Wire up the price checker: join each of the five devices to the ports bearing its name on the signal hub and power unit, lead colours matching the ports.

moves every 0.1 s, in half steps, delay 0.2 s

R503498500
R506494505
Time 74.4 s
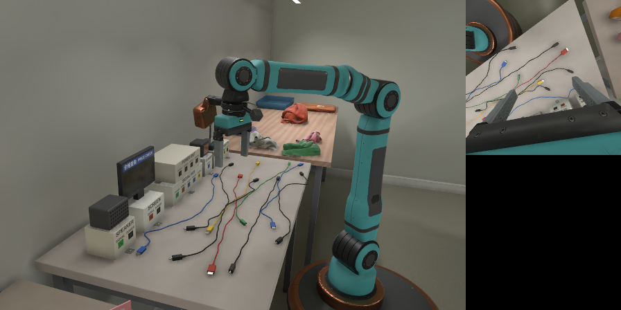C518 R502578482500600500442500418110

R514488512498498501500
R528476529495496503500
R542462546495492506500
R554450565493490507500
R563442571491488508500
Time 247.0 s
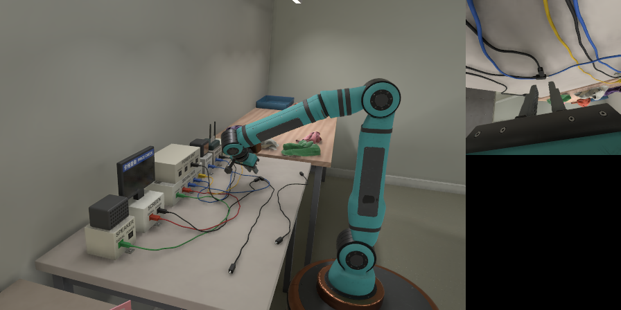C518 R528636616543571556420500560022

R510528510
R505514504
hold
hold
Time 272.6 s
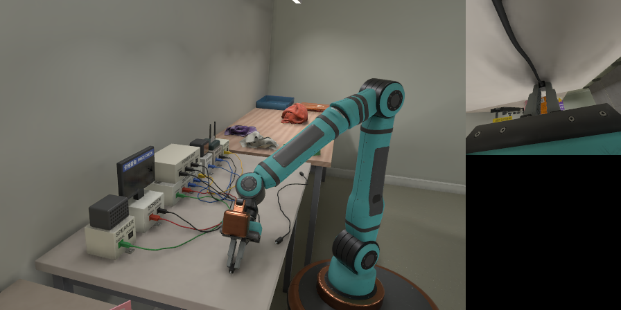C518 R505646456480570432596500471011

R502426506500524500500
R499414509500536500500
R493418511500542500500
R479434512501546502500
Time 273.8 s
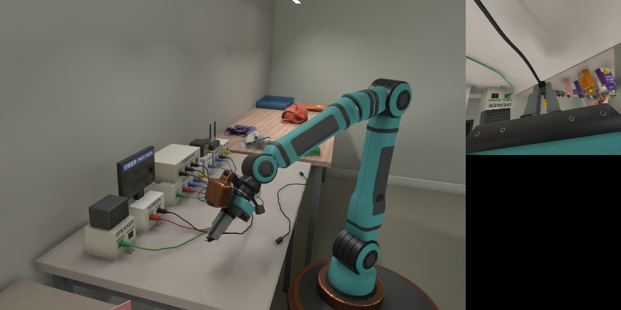C518 R488627463444571456561499421011

R415510528501548503500
R416510529499550502500
R416510530499550502500
R415512531502548501500
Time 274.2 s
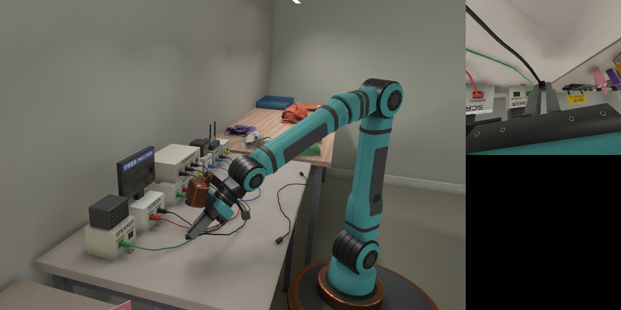C518 R473629468434571474536499407011

R417512531502548500500
R419514530502548500500
R424516528500548500500
R430520526502544500500
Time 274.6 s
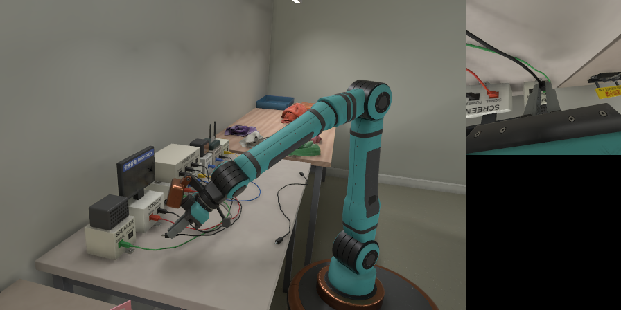C518 R458631473430571494508499400011

R439522522502538500500
R446520519500530502500
R452516517500522502500
R464508515
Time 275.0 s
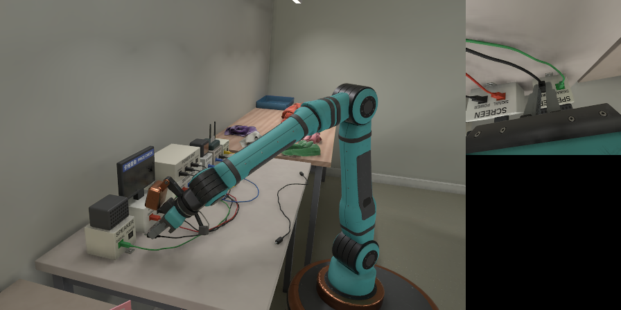C518 R445635477431571513481500402011

R475502509500506500500
R489498505
hold
hold
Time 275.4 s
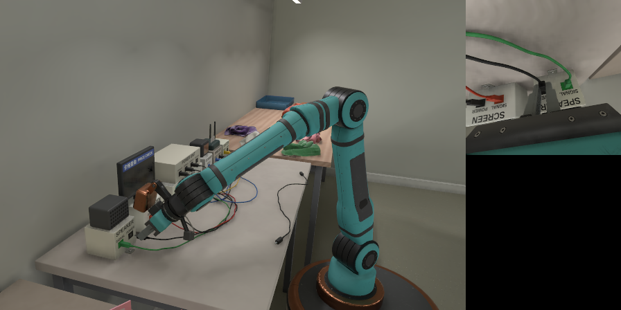C518 R437638480432571520471499404011

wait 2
R498498501
R494498502
R490498503
R490498503
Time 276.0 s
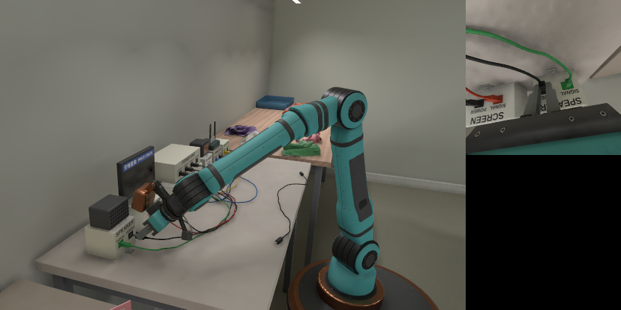C518 R436638480432571520471499404011

R489496505
R489496505
R489496505
R489496503
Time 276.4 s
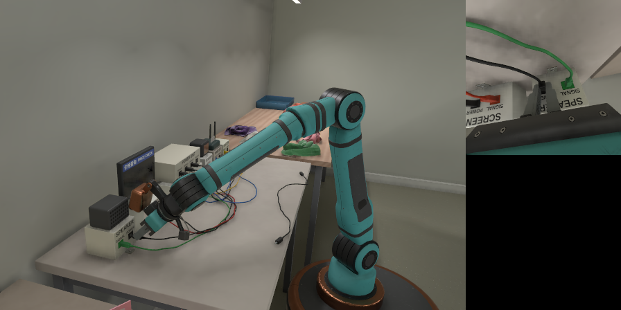C518 R434638480432571520471499404011

R485496505
R483496505
R481496506
R481498506
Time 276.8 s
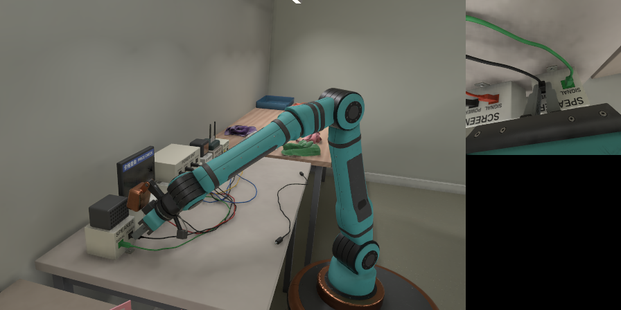C518 R433638481433572520471499404011

R481496506
hold
R500498500500500500500
R501498502501500504500
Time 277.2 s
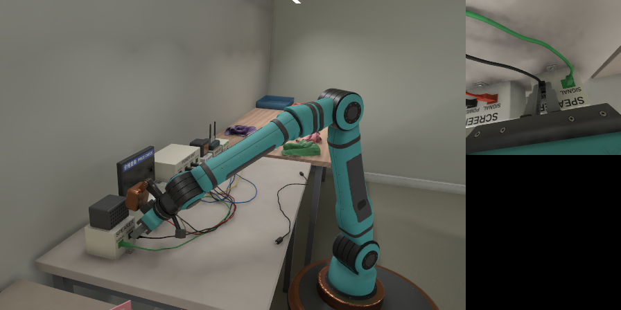C518 R432638481434572520471499404011

R501498502
hold
hold
hold
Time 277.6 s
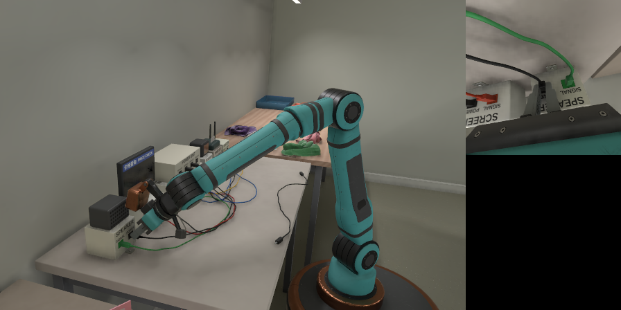C518 R432638481433572520471499404011

R499496502501500504500
R501496502
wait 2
R502496501500500500500
hold
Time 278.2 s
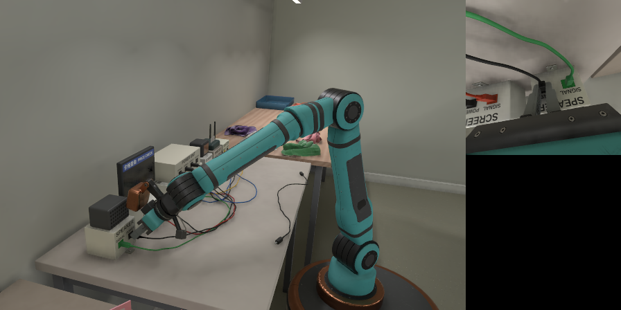C518 R432638481433571520471499404011

hold
hold
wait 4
R502496499500500500511
hold
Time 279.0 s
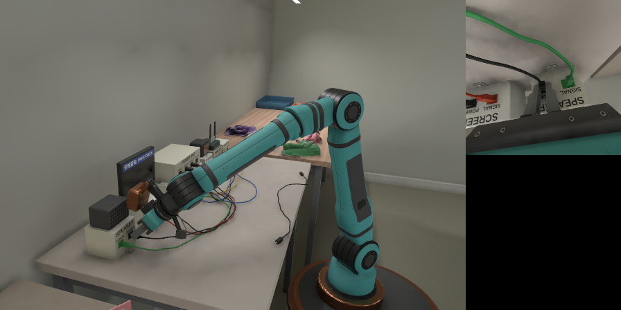C518 R432638481433571519471499404011

hold
hold
hold
R508492500501500502500
R516482497
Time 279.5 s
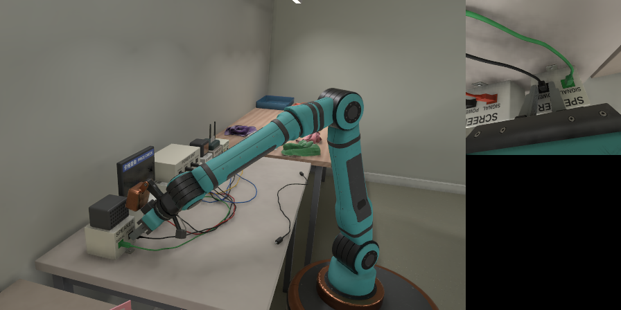C518 R432638481433571519471499404022

R533464492502496501500
R554446484502488501500
R578442488500476500500
R598452496500466500500
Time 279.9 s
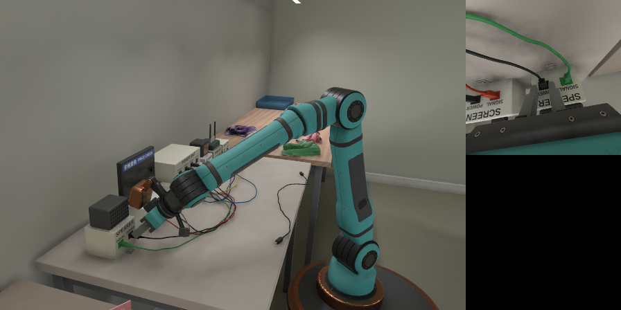C518 R435635480432571519473500404022

R613468509500460500500
R619484518500458500500
R621494525500458500500
R621500531500460500500
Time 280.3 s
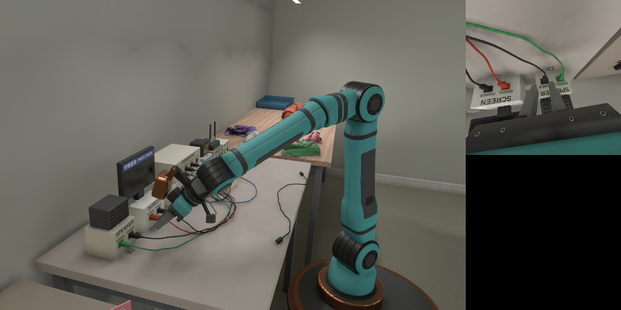C518 R452627479429571505493500400022

R621500533500460500500
R622502533500460498500
R623500532500460498500
R622502530500458498500
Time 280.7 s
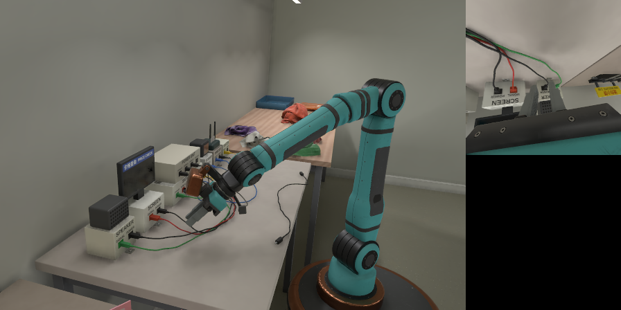C518 R474627485430570488518501402022

R622500532500458500500
R622500532500458500500
R623500532500458500500
R625500531500458500500
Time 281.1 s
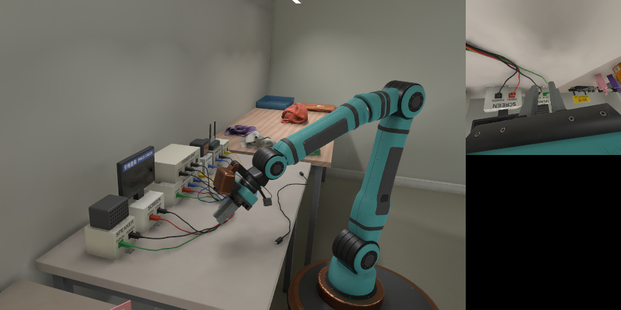C518 R495628490435571471542501409022

R625500531500458500500
R624502530500458500500
R624502531501458498500
R624502531501458498500
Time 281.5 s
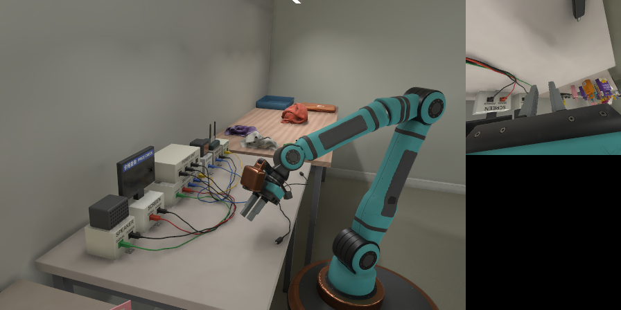C518 R517628496444570456563501422022

R618502528501460499500
R603500525501466499500
R579502519500474497500
R554500513500482497500
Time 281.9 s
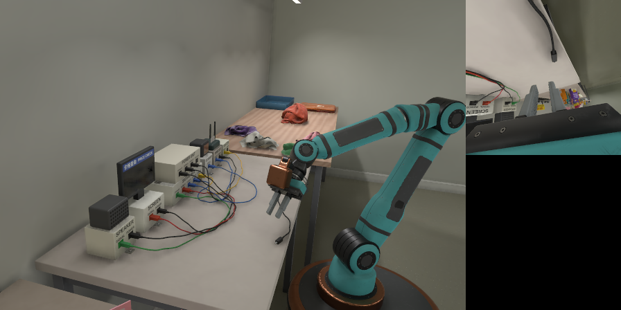C518 R538629502457570444580501440022

R529502507501488497500
hold
R503500501
hold
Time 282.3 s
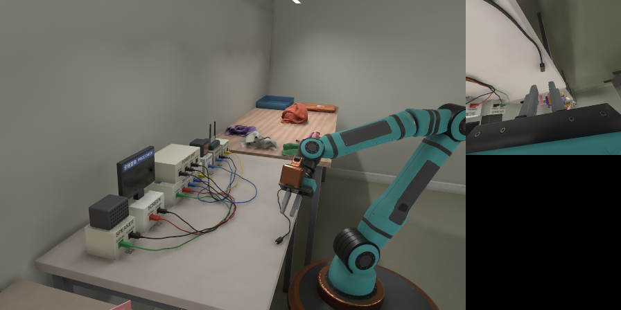C518 R547629504463571439586501449022

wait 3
R499500498
R496502498
hold
hold
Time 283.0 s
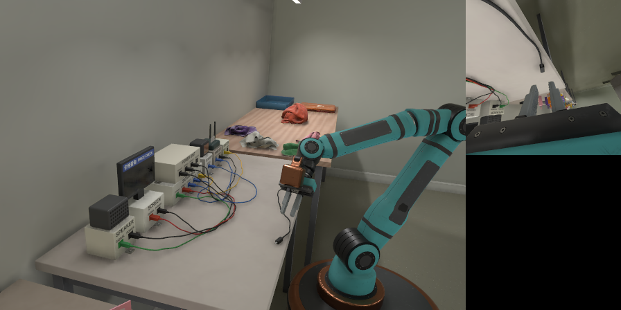C518 R547629504464571439586500449022

hold
R495510491
R488522479500502500500
R477544460500504500500
